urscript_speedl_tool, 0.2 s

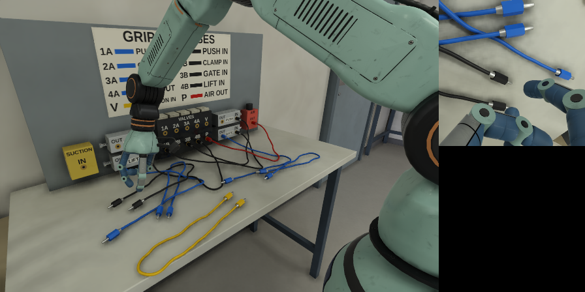R -224 329 546, -14 97 -19, -57 -24 -79, 34, tips 0 28 102, 19 12 146, -20 12 147. Base. Camera 413, 0 37 93, 100 1 0

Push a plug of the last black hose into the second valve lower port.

speedl(in_tool([0.002, 0.001, -0.004, -0.04, 0.02, 0.00]), a=5)
rq_move(195)
set_thumb([0.000, 0.000, 0.000])
set_index([0.000, 0.000, 0.000])
set_middle([0.000, 0.000, 0.000])
set_base([0.000, 0.000, 0.00])
